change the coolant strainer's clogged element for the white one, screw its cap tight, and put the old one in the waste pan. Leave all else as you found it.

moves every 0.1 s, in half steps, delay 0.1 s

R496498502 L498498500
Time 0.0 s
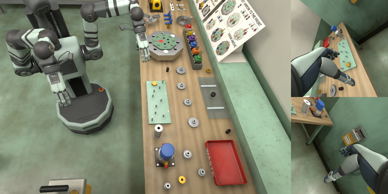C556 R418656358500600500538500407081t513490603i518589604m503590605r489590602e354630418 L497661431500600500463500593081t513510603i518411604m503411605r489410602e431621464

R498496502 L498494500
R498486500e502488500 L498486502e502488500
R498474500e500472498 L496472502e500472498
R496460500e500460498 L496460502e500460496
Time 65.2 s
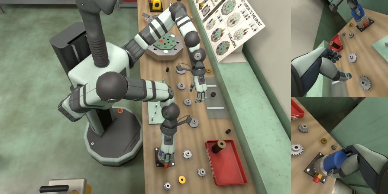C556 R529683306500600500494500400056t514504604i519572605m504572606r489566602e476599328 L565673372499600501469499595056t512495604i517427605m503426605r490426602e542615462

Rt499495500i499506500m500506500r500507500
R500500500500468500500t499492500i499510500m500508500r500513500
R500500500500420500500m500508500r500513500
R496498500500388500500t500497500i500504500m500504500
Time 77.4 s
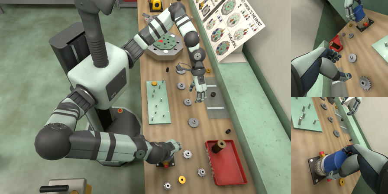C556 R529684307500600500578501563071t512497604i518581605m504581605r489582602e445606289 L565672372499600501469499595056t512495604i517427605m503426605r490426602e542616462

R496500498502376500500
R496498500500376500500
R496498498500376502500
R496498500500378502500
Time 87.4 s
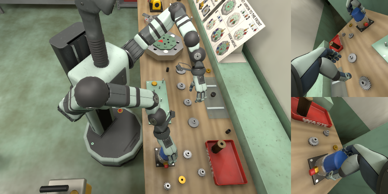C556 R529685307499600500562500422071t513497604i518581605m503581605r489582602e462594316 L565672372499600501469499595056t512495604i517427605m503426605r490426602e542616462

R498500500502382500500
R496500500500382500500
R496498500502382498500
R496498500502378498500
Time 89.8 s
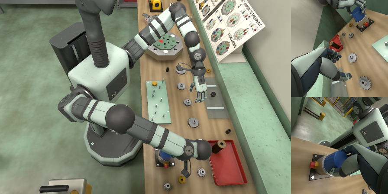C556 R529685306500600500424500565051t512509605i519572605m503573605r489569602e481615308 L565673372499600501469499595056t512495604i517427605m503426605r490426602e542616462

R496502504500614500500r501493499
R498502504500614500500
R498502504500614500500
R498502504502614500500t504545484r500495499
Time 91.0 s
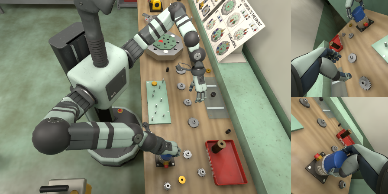C556 R529685307500600500600500499051t512508605i519571605m503572605r490566602e444602293 L565672372499600501469499595056t512495604i517427605m503426605r490426602e542615462

R502502498500560500500
R500502496500560500500
R500500496500562500500t510546484i497474494r500494499
R500500496498554500500
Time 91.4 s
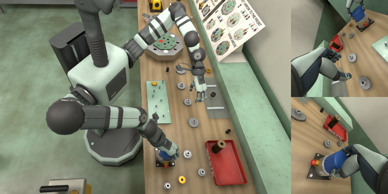C556 R529685308500600501590500456051t508508604i520570605m504572605r489566602e452596303 L565672372499600501469499595056t512495604i517427605m503426605r490426602e542615462

R497500492498540502500t516546484
R496500498500498500500t521546484r500493499
Rt522546484
hold
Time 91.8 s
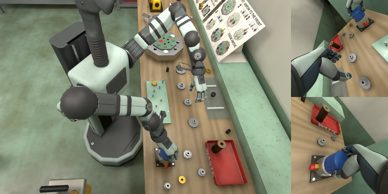C556 R529685307501600500579499439050t503508603i520569605m503572605r489566602e456594309 L565672372499600501469499595056t512495604i517427605m503426605r490426602e542615462

Rt519546483i497473494r501497500
hold
hold
R500500502500510500500t520546483
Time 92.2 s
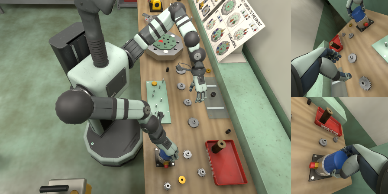C556 R529685307501600500582500442050t506508604i520570605m503572605r489566602e455595308 L565672372499600501469499595056t512495604i517427605m503426605r490426602e542615462

R500498502500518498500
R502498504500520498500
R502500504500520500500
R498498500500496500500
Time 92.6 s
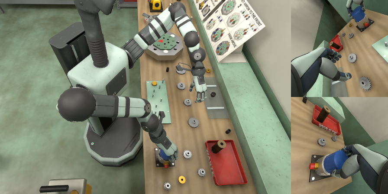C556 R529685307501600500578499438050t505508604i521570605m503572605r489565602e457594310 L565672372499600501469499595056t512495604i517427605m503426605r490426602e542615462

hold
hold
Rt520546482i495471493m499486497r499501500
hold
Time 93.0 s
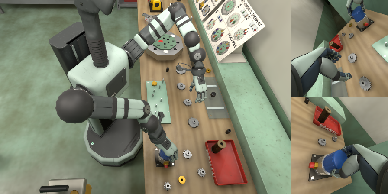C556 R529685307501600500580499440050t508508604i521571605m503571605r489565602e456594309 L565672372499600501469499595056t512495604i517427605m503426605r490426602e542615462

Rt514530494i497482498m500491499r500501500
R500498502500504500500t503505500i501497500m501498500r501499500
Rt500499500i502500500m501500500r501499500
Ri501500500m501501500r501500500
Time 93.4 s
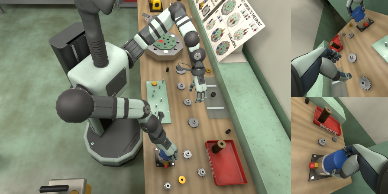C556 R529685307501600500580499440052t507507604i520572605m503572605r489565602e456594309 L565672372499600501469499595056t512495604i517427605m503426605r490426602e542615462

Rt501500500i500501500m500501500r500501500
Rt502500500i500501500m500501500r500502500
Rt502497500i500504500m500504500r500505500
Rt504494500i499507500m500508500r500511500
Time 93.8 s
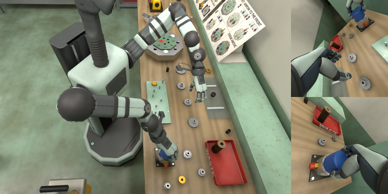C556 R529685307501600500579499439056t507505604i521573605m503574605r489567602e456594309 L565672372499600501469499595056t512495604i517427605m503426605r490426602e542615462

R498490500t506491500i498509500m500510500r500514499
R498464500t504492500i498508500m500511499r500512499
R490434499t502492500i498508499m500509499r500510500
R470414498t501492500i499507499m500506500r501507500
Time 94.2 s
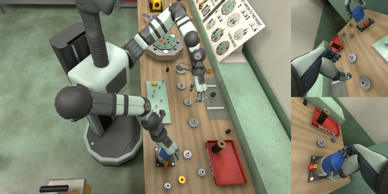C556 R529682307501600500579499439073t512497604i519582605m503584605r489580602e455593310 L565673372499600501469499595056t512495604i517427605m503426605r490426602e542615462

R452410498r500507500e419478494
R436416499e415496471
R440436497r500503500e431508461
R464468497e464508477
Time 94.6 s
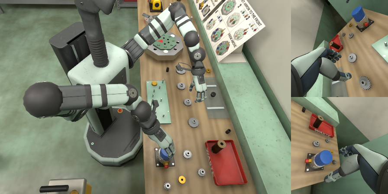C556 R519662307501600500579499439081t512490603i518589604m503590605r489589602e439589309 L565672372499600501469499595056t512495604i517427605m503426605r490426602e542616462

hold
hold
hold
R498498500
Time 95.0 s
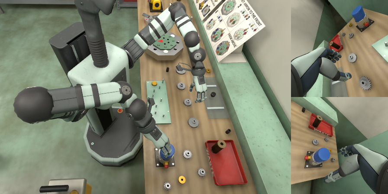C556 R517660307501600500579499439081t512490603i518589604m503590605r489590602e434590306 L565673372499600501469499595056t512495604i517427605m503426605r490426602e542616462

hold
hold
hold
hold
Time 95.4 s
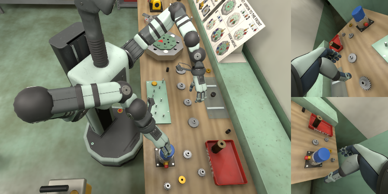C556 R517660307501600500579499439081t512490603i518589604m503590605r489590602e434590306 L565672372499600501469499595056t512495604i517427605m503426605r490426602e542616462

hold
hold
hold
hold
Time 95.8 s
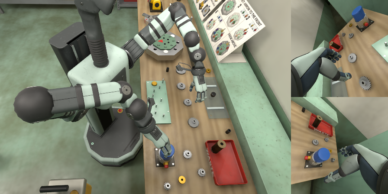C556 R517660307501600500579499439081t512490603i518589604m503590605r489590602e434590306 L565672372499600501469499595056t512495604i517427605m503426605r490426602e542616462

hold
